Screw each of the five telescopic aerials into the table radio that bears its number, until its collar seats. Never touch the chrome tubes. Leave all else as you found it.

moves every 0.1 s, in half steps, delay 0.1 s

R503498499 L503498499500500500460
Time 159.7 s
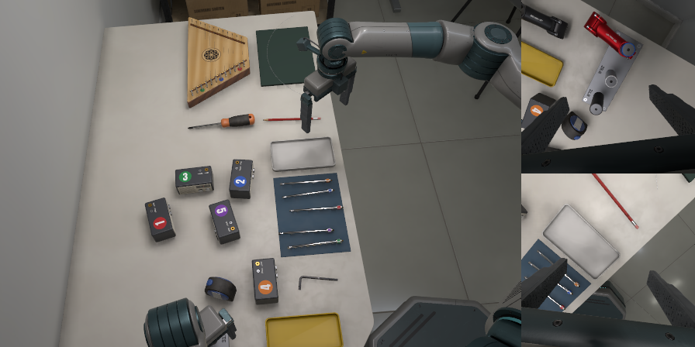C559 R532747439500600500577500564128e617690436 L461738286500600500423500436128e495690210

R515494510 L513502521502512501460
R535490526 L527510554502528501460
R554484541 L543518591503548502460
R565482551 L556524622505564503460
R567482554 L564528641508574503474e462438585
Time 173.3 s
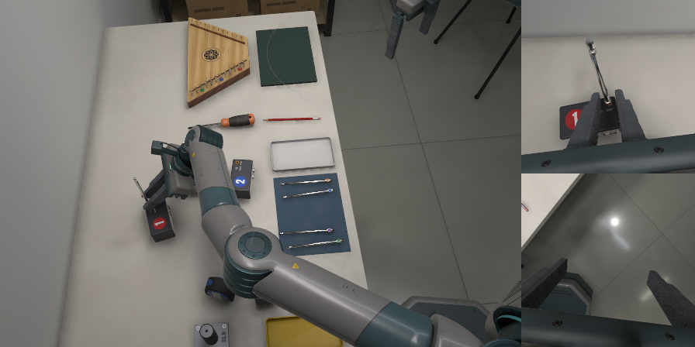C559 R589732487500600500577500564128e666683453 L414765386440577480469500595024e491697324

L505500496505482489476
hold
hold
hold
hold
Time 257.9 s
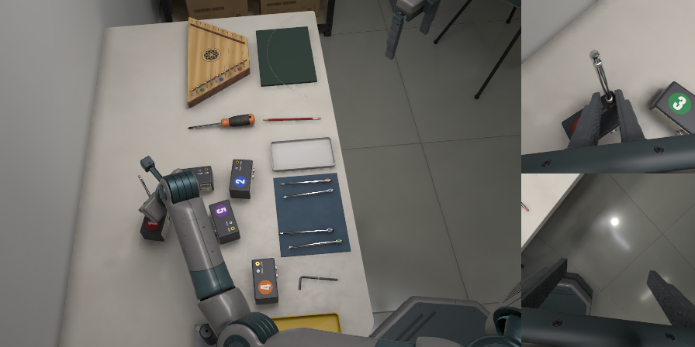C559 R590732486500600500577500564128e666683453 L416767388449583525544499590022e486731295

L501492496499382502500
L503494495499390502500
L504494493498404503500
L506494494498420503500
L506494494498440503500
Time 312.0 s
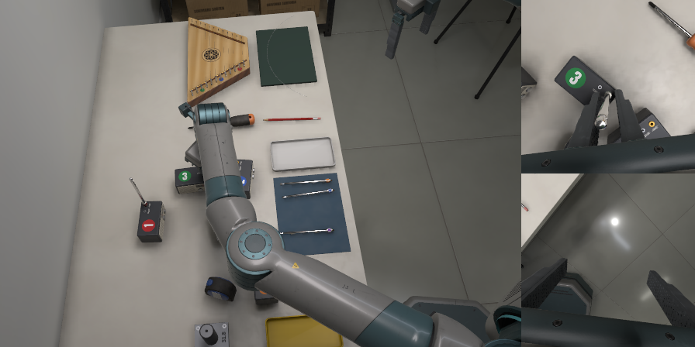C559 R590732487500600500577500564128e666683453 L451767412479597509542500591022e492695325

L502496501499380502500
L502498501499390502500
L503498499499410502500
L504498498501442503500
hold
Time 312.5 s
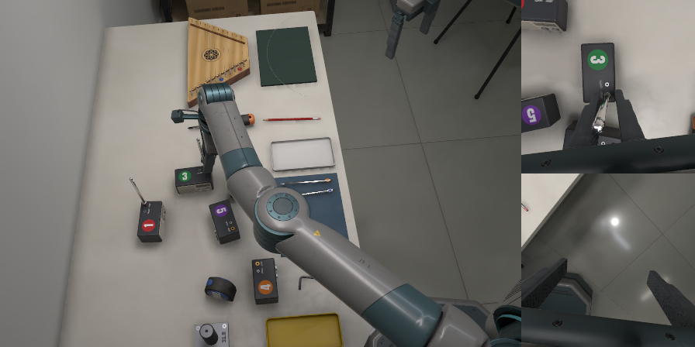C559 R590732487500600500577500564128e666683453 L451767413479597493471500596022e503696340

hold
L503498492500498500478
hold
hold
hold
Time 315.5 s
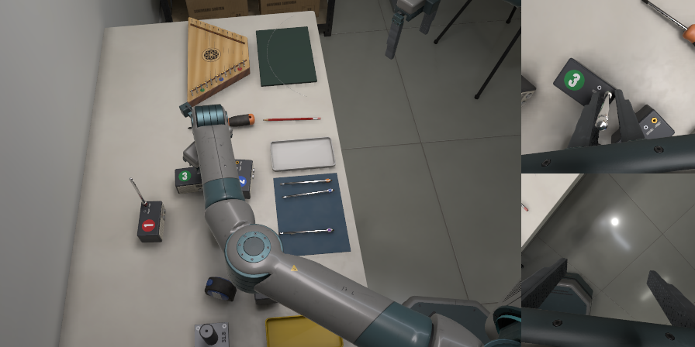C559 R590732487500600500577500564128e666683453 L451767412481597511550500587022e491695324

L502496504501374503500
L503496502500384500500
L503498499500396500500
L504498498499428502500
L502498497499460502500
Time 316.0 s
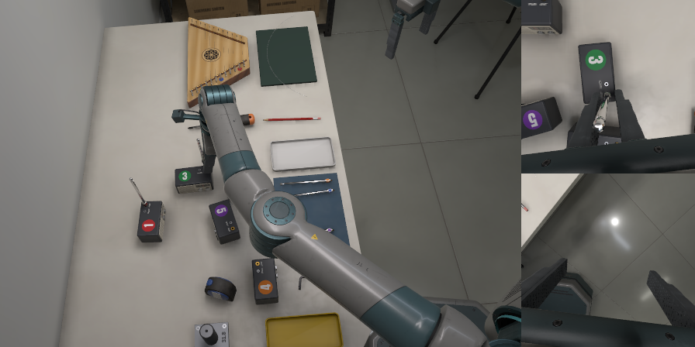C559 R590732487500600500577500564128e666683453 L451767413479597493470500595022e504696341

L503498495
L502498494500496500478
hold
hold
R499498497
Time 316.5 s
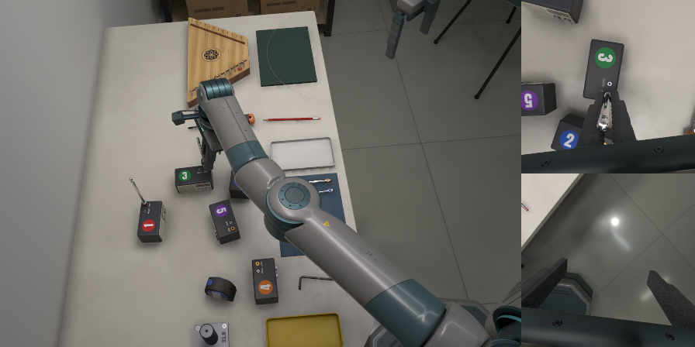C559 R590732487500600500577500564128e666683453 L451767413479597491460500591010e506697344

L502500494502502501500
L503502492502526501500
Re490502501 L503506492502558501500e452494446
L501508491500592500500e439494426
L502508489500616500500e435494413
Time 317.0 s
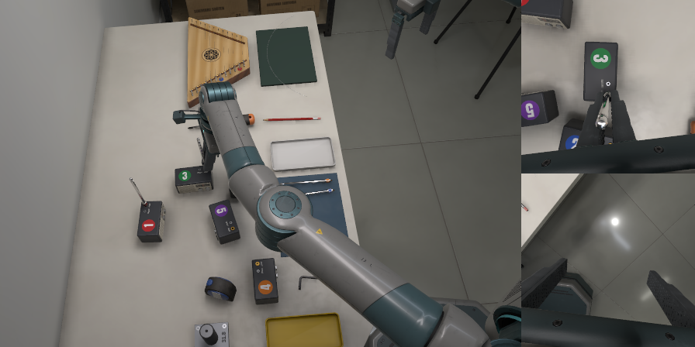C559 R590732487500600500577500564128e666683453 L451767413477597495477500597010e502696339

L501508491498632499500
L499508490498638499500
L499508490498636499500
L498508492498632499500
L498508492498604499500
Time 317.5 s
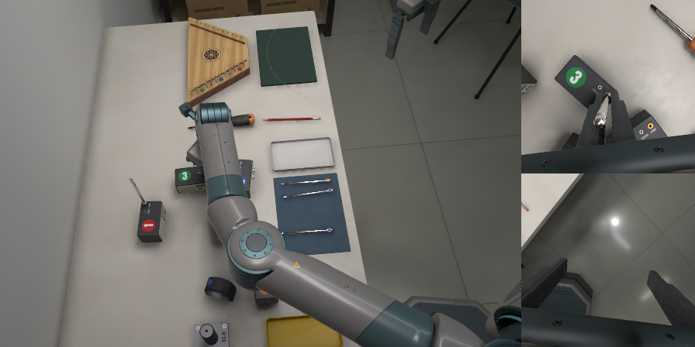C559 R590732487500600500577500564128e665683453 L451767412481597515563500578010e490695321

L500508493498564499500
hold
hold
hold
hold
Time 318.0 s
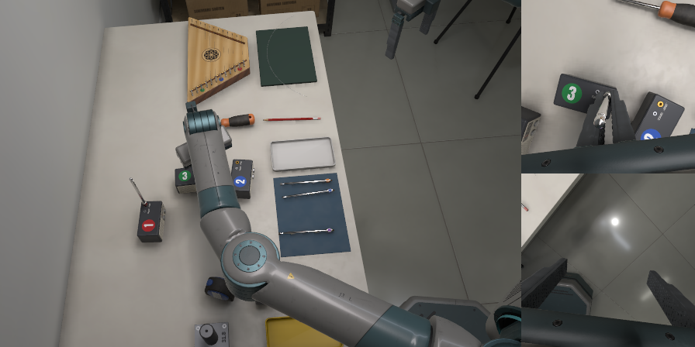C559 R590732487500600500577500564128e666683453 L451767412488597521587500550010e487697317

L502508494498500499513
hold
hold
hold
L503494499500492500500e507492512
L504490501500458500500
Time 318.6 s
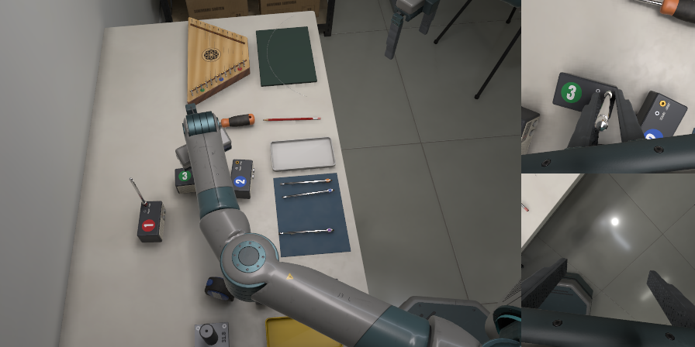C559 R589732487500600500577500564128e666683453 L451768411489597520587500550023e487698317

L503488502500420500500
L505490503500390500500
L503494502500378500500
L503496502499372502500e551498582
L503496502499372502500
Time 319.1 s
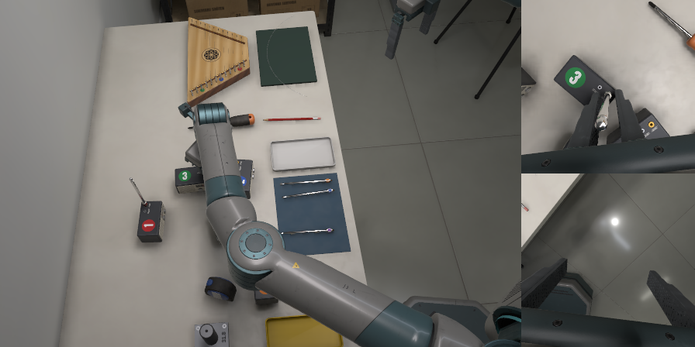C559 R590732487500600500577500564128e666684453 L451767412481597512550500587023e490695323

L503496502499380502500
L502496501499390502500
L503498499499410502500
L505498496501444503500
hold
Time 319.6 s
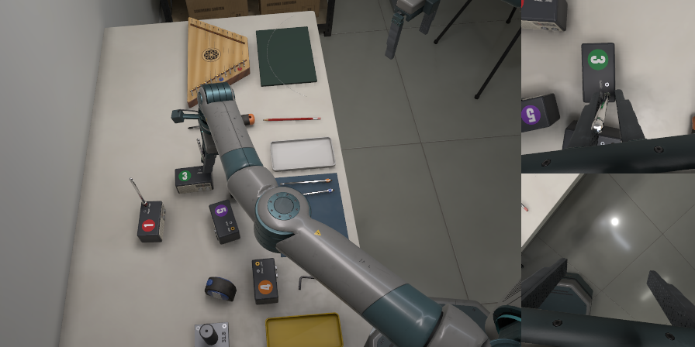C559 R590732487500600500577500564128e666683453 L451767413479597493470500596023e503696341

hold
L502498494500498500477
hold
hold
hold
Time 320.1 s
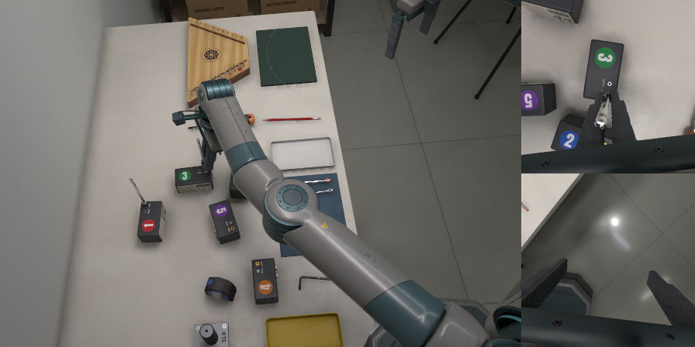C559 R590732487500600500577500564128e666683453 L451767413479597491459500591010e506697344

L502500494500514500500
L503506492500542500500e466496465
L503508492500574500500
L502508489501604498500
L502508489501626498500
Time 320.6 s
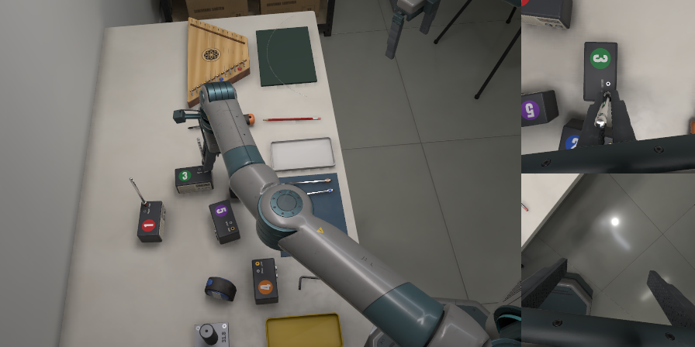C559 R590732487500600500577500564128e666683453 L451767413476597496484500599010e498695334

L499508490499636497500e444508415
L499508490498638499500e457510431
L499508490498634499500e470512448
L498508492498620499500
L500508493498582499500
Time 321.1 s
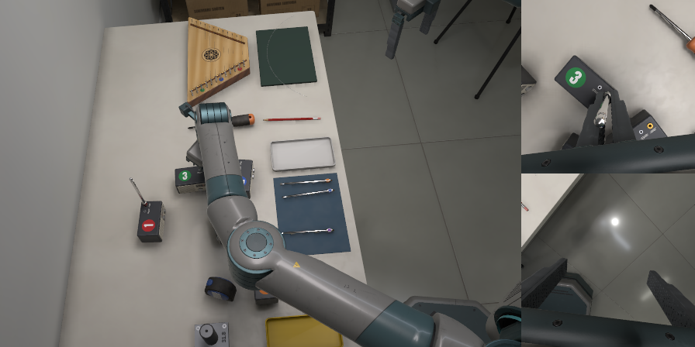C559 R590732487500600500577500564128e666683453 L451767412482597515563500578010e489695320

L500508493498544499500
hold
hold
hold
L502508494498502499513
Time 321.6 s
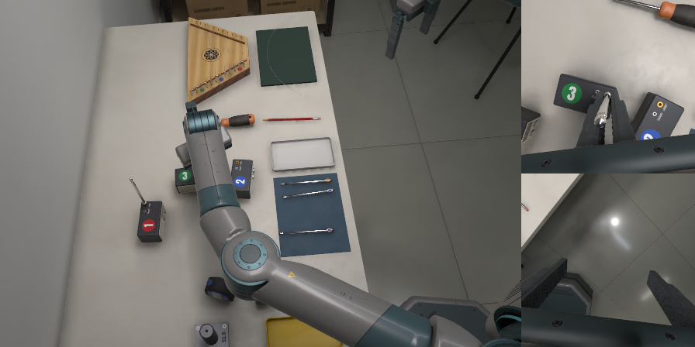C559 R590732487500600500577500564128e665683453 L451767412488597521587500550010e487696317

hold
L502502497500500500500
L503492499500476500500
L504488501500438500500
L505488503500402500500
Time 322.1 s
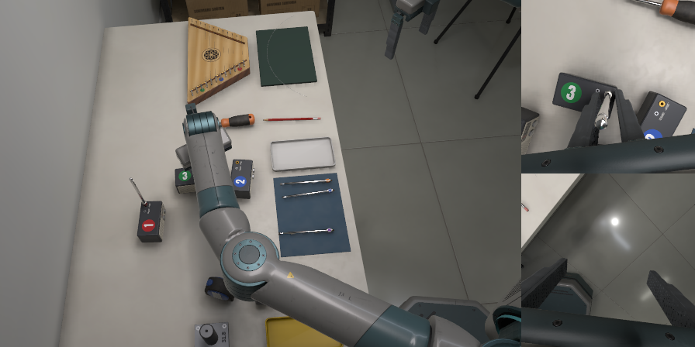C559 R589732487500600500577500564128e666683453 L451768411488597520585500552023e487697317

L505492503499382502500e535488562
L503496502499374502500e544492578
L503496502499372502500
L502496501500376500500
L502498501499386502500
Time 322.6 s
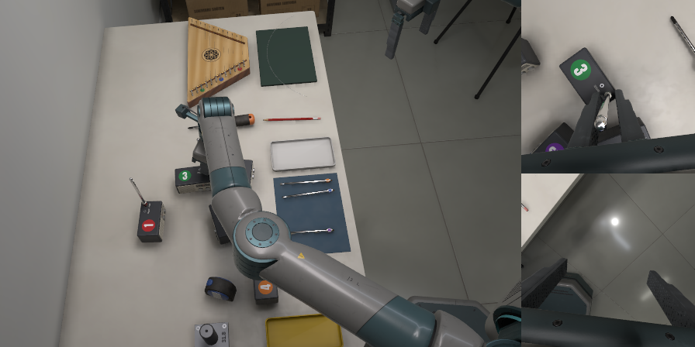C559 R590732487500600500577500564128e666683453 L451767413478597506525500597023e493694327

L502498501499398502500
L504498501499426502500
L505498496
hold
L503498492501496503477
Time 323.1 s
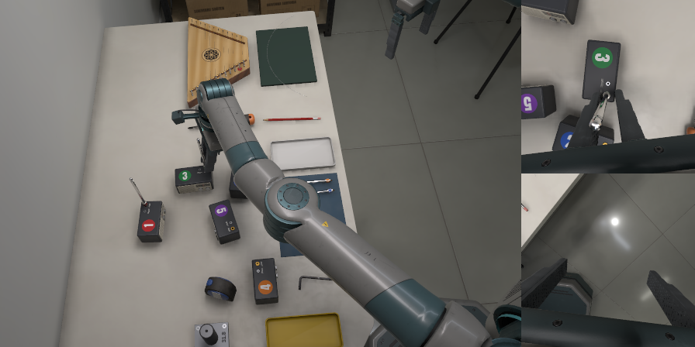C559 R590732487500600500577500564128e666683453 L451767414479597491461500592023e506697344

hold
hold
L503498495500500500500
L503498495500502500500
L502502494500524500500
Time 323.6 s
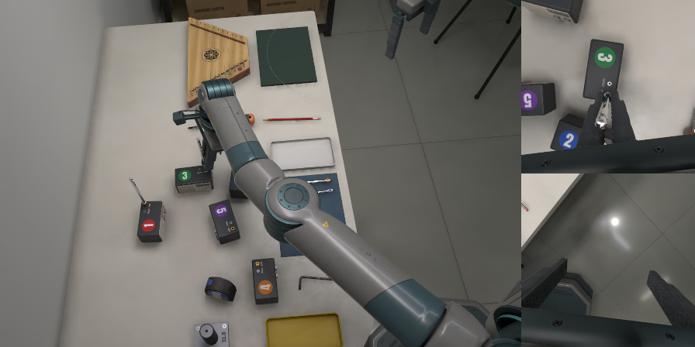C559 R590732487500600500577500564128e666683453 L451767413479597491459500591009e506697344

L502506494500554500500e457496452
L501508491501588498500
L502508489501614498500
L499508490501630498500
Re491500499 L499508490501638498500e448506420
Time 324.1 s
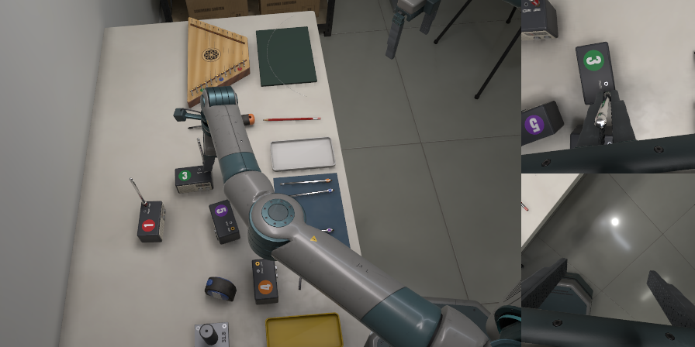C559 R590732487500600500577500564128e666683453 L451767413476597502508500600009e494695329

L499506490498636499500
L498506492498632499500
L498506492498608499500
L500506493500568500500
hold
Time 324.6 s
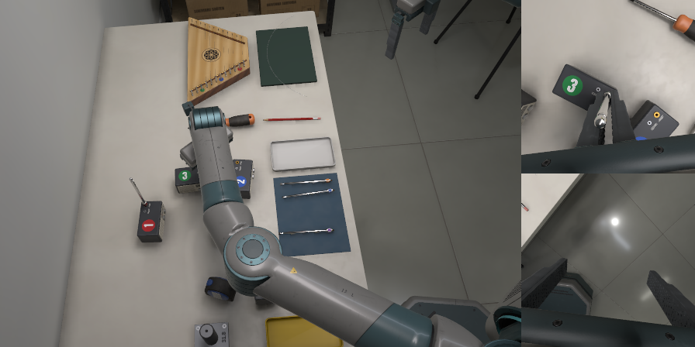C559 R590732487500600500577500564128e666683453 L451767412487597520582499557009e487696317

hold
hold
hold
L501506496498500499513
hold
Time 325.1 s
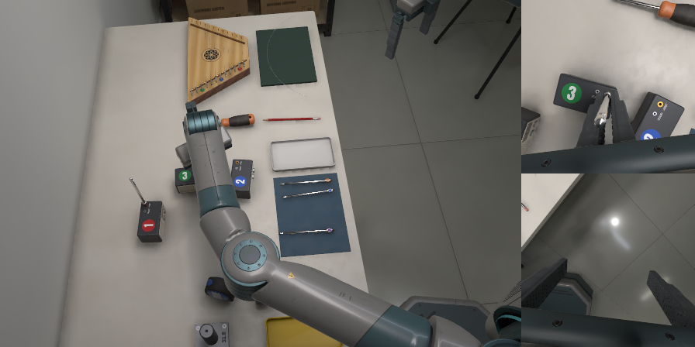C559 R590732487500600500577500564128e666683453 L451767412488597521587500550009e487697317

hold
hold
L504496498500494500500
L503492499500462500500
L504490501500424500500e515488532
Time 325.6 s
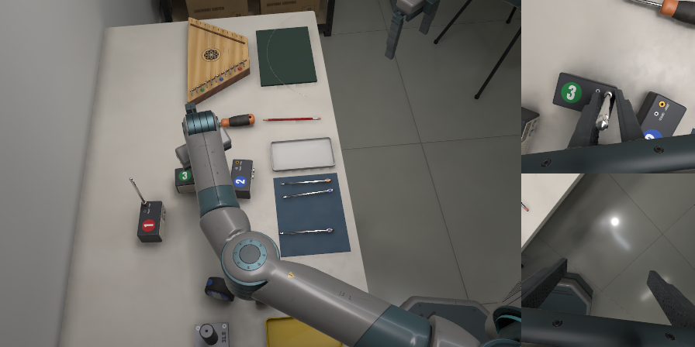C559 R589732487500600500577500564128e666683453 L451768412489597520586500551022e487697317

L505490503499394502500e528486548
L505494503499378502500e539490564
L505496503499372502500
L503496502499372502500
L502496501499384502500
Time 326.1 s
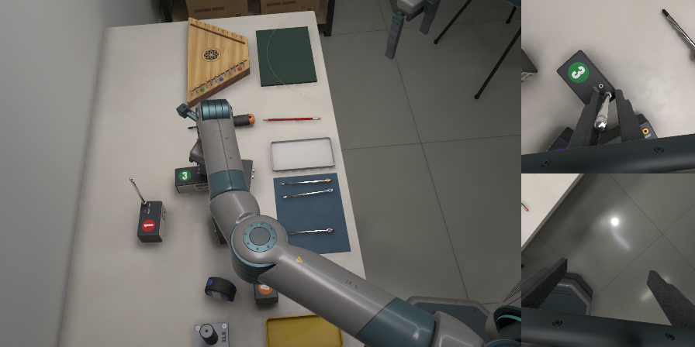C559 R590732487500600500577500564128e666683453 L451767413478597506526500597022e494695329

L503498499499398502500
L503498499501412503500
L503498499501436503500
L502498497
hold
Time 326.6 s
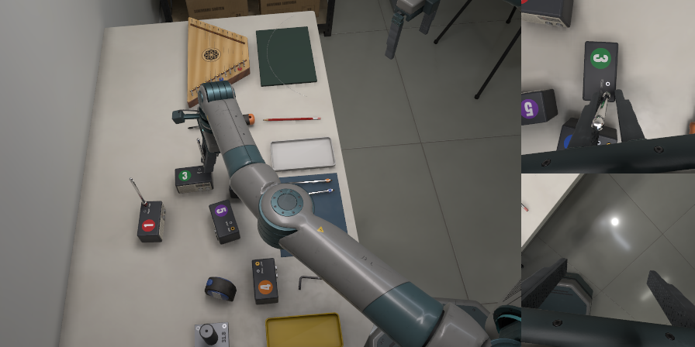C559 R590732487500600500577500564128e666683453 L451767414479597492463500593022e506697344

L502498494500496500478
hold
hold
hold
L504498493500502500500
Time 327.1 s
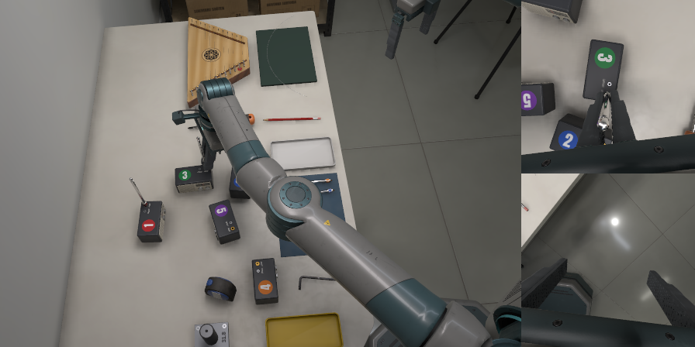C559 R590732487500600500577500564128e666683453 L451767414479597491459500591009e507697345

L503502492500522500500
L504506491500550500500e452494449
L502508489500584500500e436494423
L502508489501612498500e432494411
L502508489499630497500e438502413
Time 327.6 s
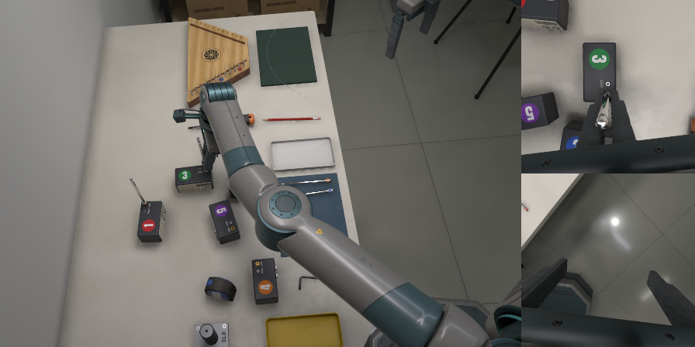C559 R590732487500600500577500564128e666683453 L451767413476597497489500599009e497695333

L502508489499638497500e449506418
L501508488498636499500
L499508490498632499500
L499508490498610499500
L501508491498572499500
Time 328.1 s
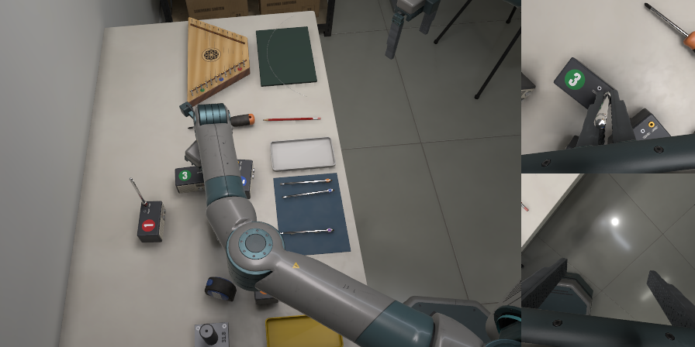C559 R590732487500600500577500564128e666683453 L451767412484597518573500568009e488696318

hold
hold
hold
hold
L502508494498500499513
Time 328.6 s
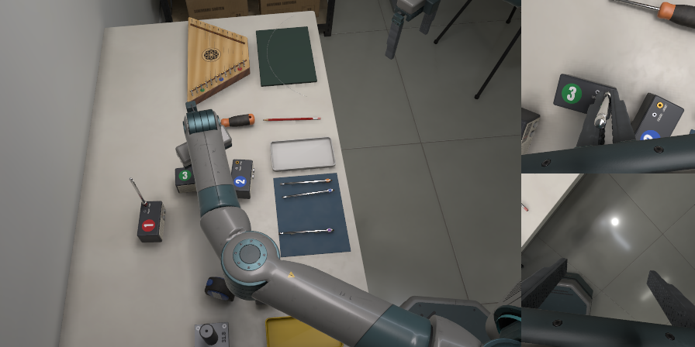C559 R590732487500600500577500564128e666683453 L451767412488597521587500550009e487697317

hold
hold
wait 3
L501500496500496500500
L503492499500466500500
Re491500499 L504488501500428500500e517484533
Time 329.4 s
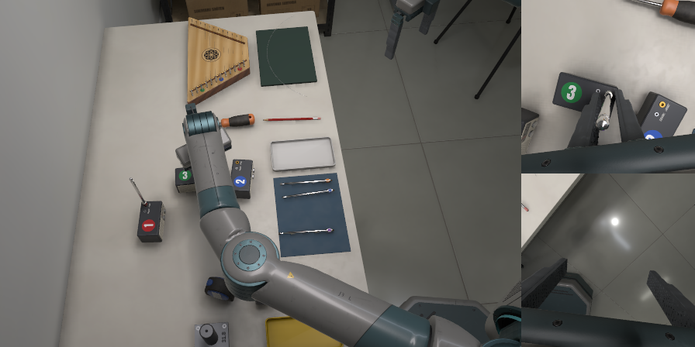C559 R589732487500600500577500564128e666683453 L451768412488597520586500551022e487697317

L505488503500396500500
L505492503499378502500
L505494503499372502500
L503496502499372502500
L503498502500384500500
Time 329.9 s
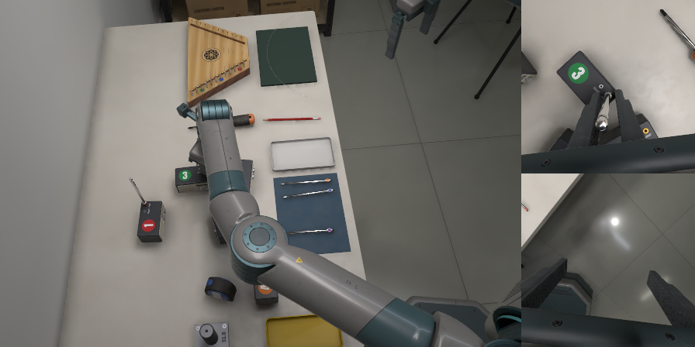C559 R590732487500600500577500564128e666683453 L451767413478597507528500596022e494695329

L502498501500398500500
L503498499499412502500
L504498498499434502500
L505498496499460502500
L503498495
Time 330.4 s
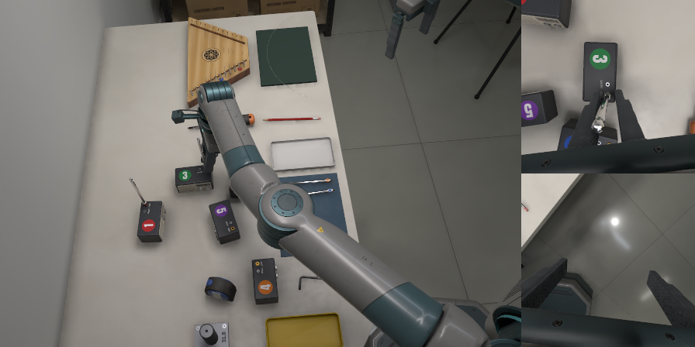C559 R590732487500600500577500564128e666683453 L451767414479597492464500593022e506697344

L502498494499494502478
hold
hold
hold
hold
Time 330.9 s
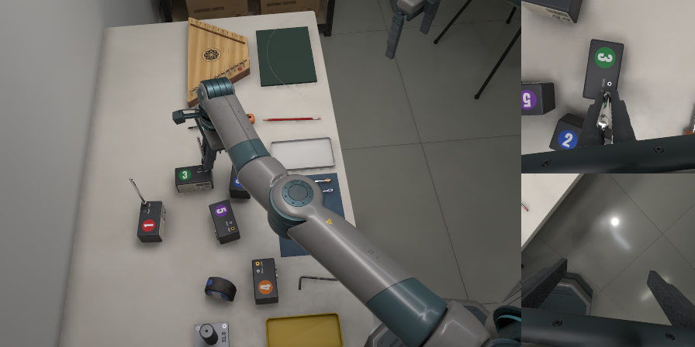C559 R590732487500600500577500564128e666683453 L451767414479597490459500591010e508697346

Re491500499 L503502492502518501500e482496481
L503506492502544501500
L502508489503578499500
L502508489501606498500
L502508489499626497500
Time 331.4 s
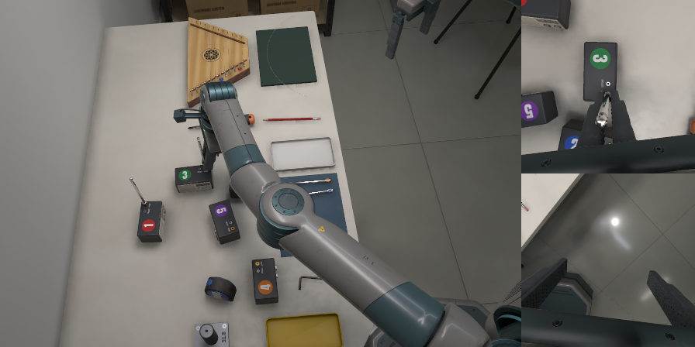C559 R590732487500600500577500564128e666682453 L451767413476597497485500599010e498695334

L502508489498636499500e445506420
Re490508501 L499508490498638499500e456510432
L499508490498634499500e470514451
L499508490498618499500e482520469
L500508493498580499500
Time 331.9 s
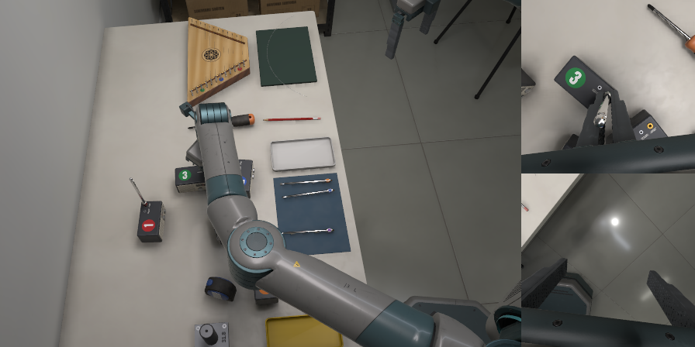C559 R590732487500600500577500564128e666683453 L451767413483597517571500571010e488695319

hold
hold
hold
hold
L502508494498500499513
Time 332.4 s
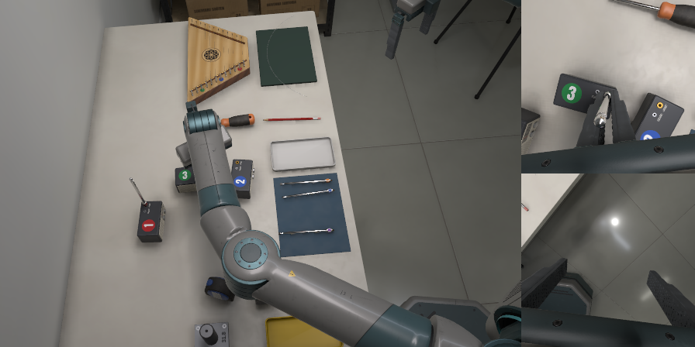C559 R590732487500600500577500564128e666683453 L451767412488597521587500550010e487696317

hold
hold
L503492499500472500500
L504488501500434500500
L506488502500400500500
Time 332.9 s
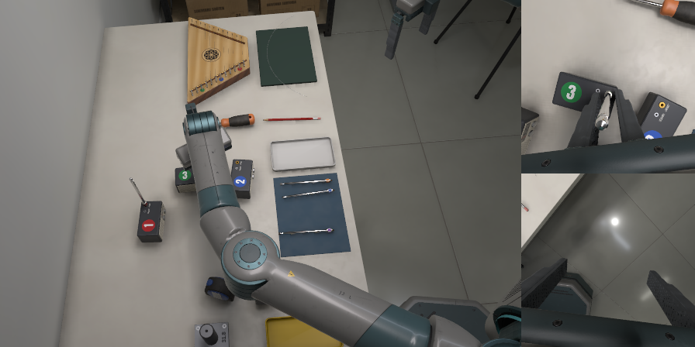C559 R589732487500600500577500564128e666683453 L451768412488597520585500553023e488697318

Re491500499 L505492503500382500500e535488562
L505496503499374502500e547494582
L502496504499370502500
L503494502499380502500
L502496501499396502500
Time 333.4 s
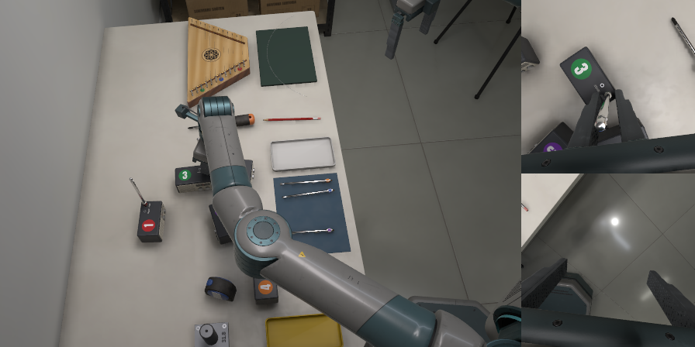C559 R590732487500600500577500564128e666682453 L451767413478597503514500599023e496695332

L503498499499412502500
L501498498501428503500
L502500497501454503500
L503498495
hold
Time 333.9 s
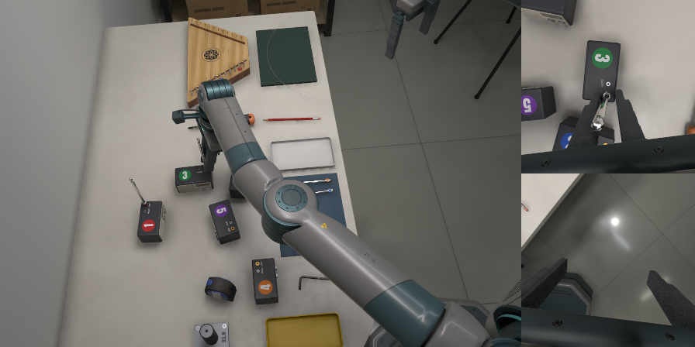C559 R590732487500600500577500564128e666682453 L451767414479597491463500593023e506697344

L503498495500498500477
L502498494
hold
hold
L503500492500510500500
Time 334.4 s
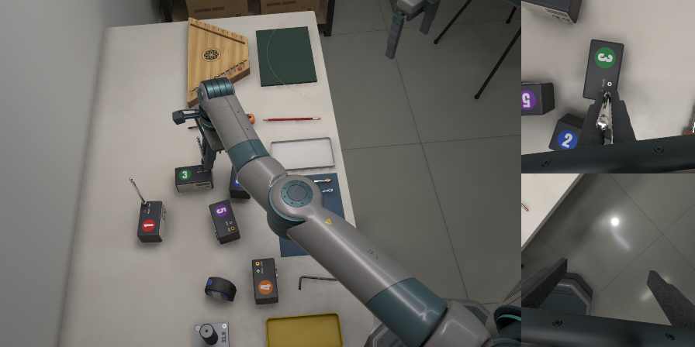C559 R590732487500600500577500564128e666682453 L451767414479597491459500591010e508697346

L503504492500536500500
L504506491500566500500e441494437
L502508489501598498500e430492415
L502508489501620498500e433494410
L502508489499634497500e442502413
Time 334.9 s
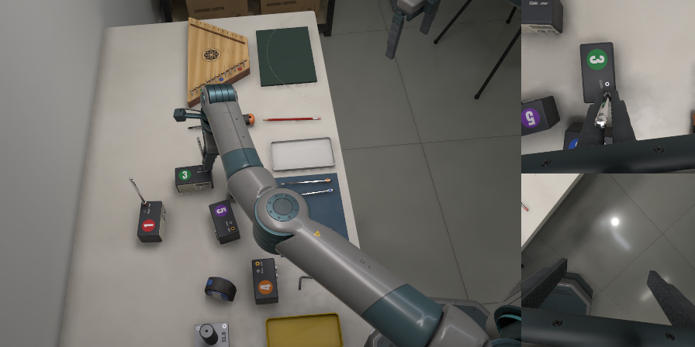C559 R590732487500600500577500564128e666682453 L451767414476597499497500600010e496694332

L501508488498638499500e452512427
L499508490498636499500e465516441
L499508490498628499500
L499508490498592499500
L501506491498552499500
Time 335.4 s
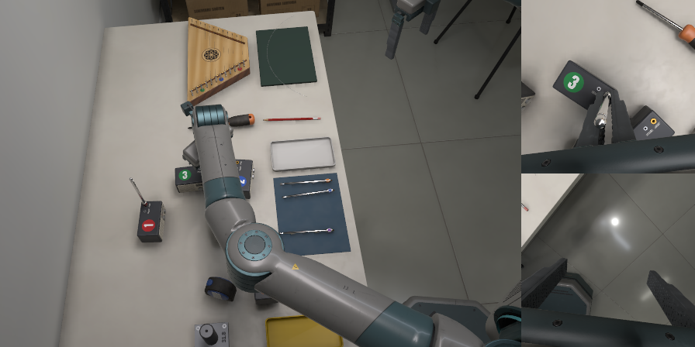C559 R590732487500600500577500564128e666683453 L451767413484597518573500568010e488695319

hold
hold
hold
hold
L502506494498500499513
